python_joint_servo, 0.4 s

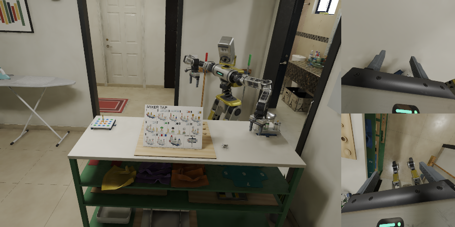R joints 108 13 -86 90 107 -97 79, 404 7 263, 0 0 -100, 0 -100 0, 110. L joints 44 100 -64 65 106 -75 -23, 252 695 90, 1 0 -100, 21 -98 0, 67. Torso joints 443. Base. Camera 1444 1727 927, -38 -81 -44, -91 41 3
right.servo_j([1.882, 0.223, -1.506, 1.569, 1.876, -1.700, 1.378])
right.gripper.move(0.110)
left.servo_j([0.764, 1.746, -1.121, 1.139, 1.843, -1.308, -0.404])
left.gripper.move(0.067)
torso.move(0.443)
base.move(0.000, 0.000, 0.000)

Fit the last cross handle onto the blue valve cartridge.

right.servo_j([1.882, 0.225, -1.506, 1.572, 1.876, -1.700, 1.379])
left.servo_j([0.764, 1.749, -1.122, 1.142, 1.844, -1.307, -0.403])
base.move(0.116, -0.001, -0.023)
